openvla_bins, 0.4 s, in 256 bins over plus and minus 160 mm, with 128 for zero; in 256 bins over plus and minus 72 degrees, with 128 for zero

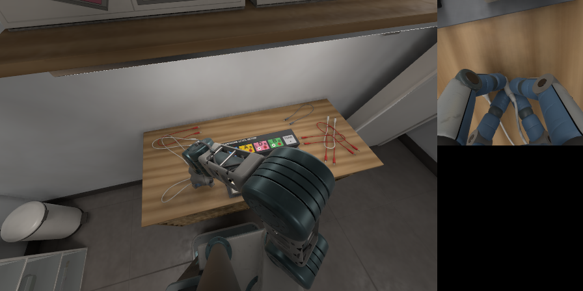R -66 159 673, 0 50 87, -66 65 -38, 17, tips 0 -20 159, 12 0 158, 0 15 159, -12 0 158. Base. Head 78 60. Camera 699, 0 -50 -87

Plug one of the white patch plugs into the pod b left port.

128 128 128 128 128 128 0 128 133 126 132 128 130 128 128 127 124 128 131 128 128 128 128 128
